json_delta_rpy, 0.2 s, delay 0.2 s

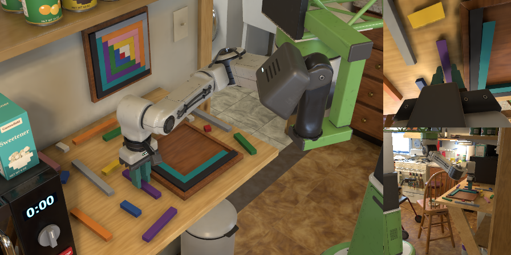R 654 -212 1018, 0 0 -100, -89 -45 0, 23. Base. Camera 848 752 1921, -27 -76 -60, -94 33 0

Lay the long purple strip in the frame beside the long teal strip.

{"arm": {"position": {"x": 0.2, "y": 0.0, "z": 4.6}, "grip": 0.00}}
